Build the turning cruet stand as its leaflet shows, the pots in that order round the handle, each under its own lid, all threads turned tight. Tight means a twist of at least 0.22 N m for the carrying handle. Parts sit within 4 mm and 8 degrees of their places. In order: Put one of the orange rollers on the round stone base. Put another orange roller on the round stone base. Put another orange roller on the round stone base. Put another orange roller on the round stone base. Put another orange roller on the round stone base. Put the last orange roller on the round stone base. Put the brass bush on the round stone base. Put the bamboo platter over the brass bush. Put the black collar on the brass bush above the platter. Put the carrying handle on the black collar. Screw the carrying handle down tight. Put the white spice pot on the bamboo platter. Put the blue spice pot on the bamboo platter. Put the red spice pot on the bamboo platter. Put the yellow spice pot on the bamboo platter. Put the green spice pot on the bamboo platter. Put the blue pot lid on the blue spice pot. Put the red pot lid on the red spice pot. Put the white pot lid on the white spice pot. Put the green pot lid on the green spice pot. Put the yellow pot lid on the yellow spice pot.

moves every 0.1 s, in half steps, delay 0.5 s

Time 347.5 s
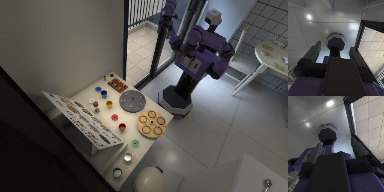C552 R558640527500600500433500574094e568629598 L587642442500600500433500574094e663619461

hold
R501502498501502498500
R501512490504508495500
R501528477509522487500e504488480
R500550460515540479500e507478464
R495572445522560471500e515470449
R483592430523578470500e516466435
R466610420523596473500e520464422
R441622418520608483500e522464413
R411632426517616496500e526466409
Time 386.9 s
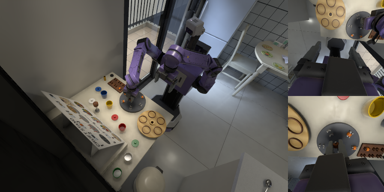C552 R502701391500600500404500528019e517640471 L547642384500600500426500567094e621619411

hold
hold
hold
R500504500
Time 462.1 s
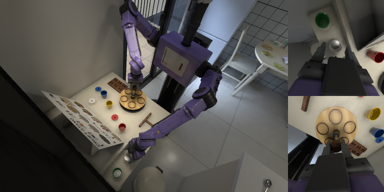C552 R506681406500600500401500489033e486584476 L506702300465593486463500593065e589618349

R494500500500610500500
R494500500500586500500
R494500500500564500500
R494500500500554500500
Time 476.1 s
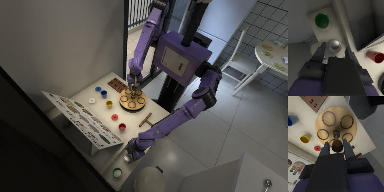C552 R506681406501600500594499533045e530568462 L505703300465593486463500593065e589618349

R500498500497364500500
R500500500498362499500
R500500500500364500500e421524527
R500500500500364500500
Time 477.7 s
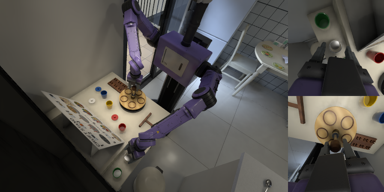C552 R506681406501600500400500506045e488582476 L505702300465593486463500593065e589618349

R500500500500500500460
R500500500500500500460e493506505
R494500500499500502467e493506505
hold
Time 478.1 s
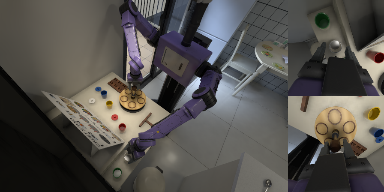C552 R506681406500600500401500489045e487583476 L505702300465593486463500593065e589618349

R494500500500506500500
R494500500500540500500
R494500500500580500500
R494500500500614500500e550458485
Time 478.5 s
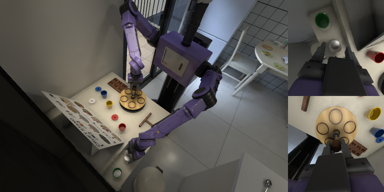C552 R506681406500600500401500489033e486584476 L506702300465593486463500593065e589618349

R494500500500626500500
R494500500500610500500
R494500500500586500500
R494500500500564500500
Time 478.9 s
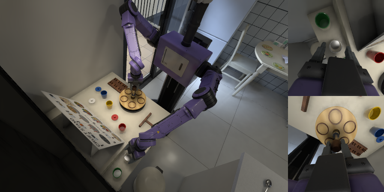C552 R506681406501600500400501498033e488582475 L506702300465593486463500593065e589618349

R494500500500554500500e524486494
R494500500500550500500
R494500500500548500500
R494498500500548500500
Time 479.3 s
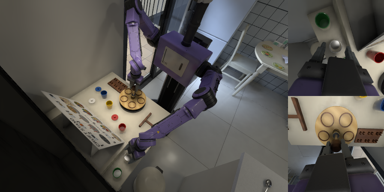C552 R506681406501600500416501555033e496576473 L506702300465593486463500593065e589618349

R494498500500546500500
R494498500500548500500
R494498500500548500500
R494498500500548500500
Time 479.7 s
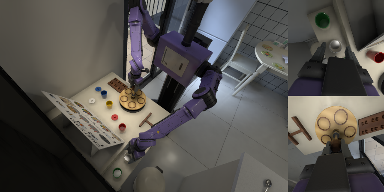C552 R506681406501600500436501576033e500574472 L506702300465593486463500593065e589618349

R494498500500552500500
R494498500500574500500e536488489
R494498500502596501500
R493498502502594501500
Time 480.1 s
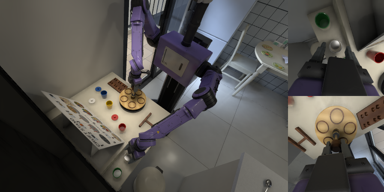C552 R506681406501600500456501590033e504572471 L506702300465593486463500593065e589618349

R493498502502580501500
R493498502502562501500
R493498502502554501500
R493498502502548501500
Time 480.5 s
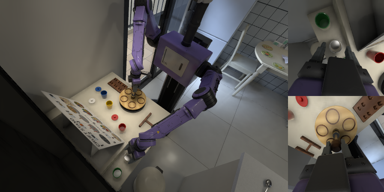C552 R506681406501600500485501599033e510570469 L505702300465593486463500593065e589618349

R493498502502552501500
R493498502502574501500e536496486
R493498502503602500500
R493498502503622500500
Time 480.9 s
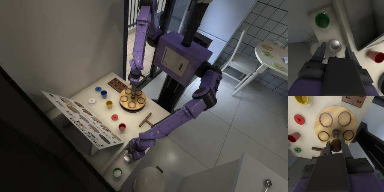C552 R506681406501600499527500596033e516569467 L506702300465593486463500593065e589618349

R493498502503626500512
R493498502502596501500
R496500502502558501500
hold
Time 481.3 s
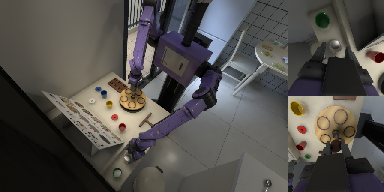C552 R506681406501600499555500584033e521568465 L506702300465593486463500593065e589618349

R500500500502504501500
R500500500500462500500
R500500500500420500500e454500516
R500500500500388500500
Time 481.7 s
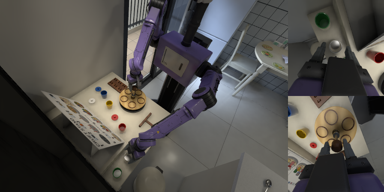C552 R506681406501600499592500538045e529568462 L505702300465593486463500593065e589618349

R500500500500372500500
R500498500500366500500
R500498500500364500500e423510528
R500498500498364499500
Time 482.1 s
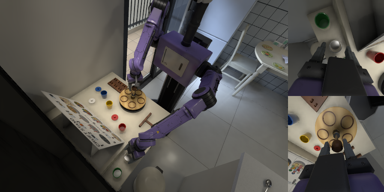C552 R506681406500600500591500541045e528568463 L505703300465593486463500593065e589618349

R500500500498364499500
R497500500497364500500
R497500500499364502500e425528525
R500500500499364502500
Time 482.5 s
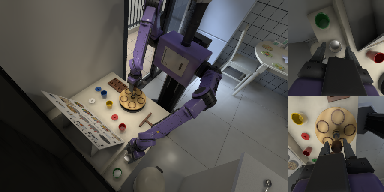C552 R506681406500600500546500589045e517569466 L505702300465593486463500593065e589618349

R501500498499364502500
R500500500500364500500
R500500500500362500500e429546524
R500500500500362500500
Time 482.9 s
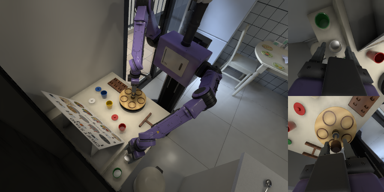C552 R506681406501600500475500597045e505572470 L505702300465593486463500593065e589618349

R498500499499370502500
R497500500499404502500
hold
R500500500500476500500
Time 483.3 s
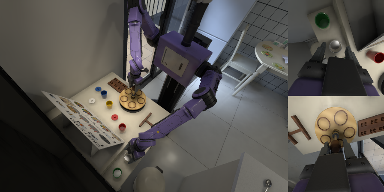C552 R506681406500600500417500556045e494577474 L505702300465593486463500593065e589618349

hold
hold
hold
R502500501500500500460
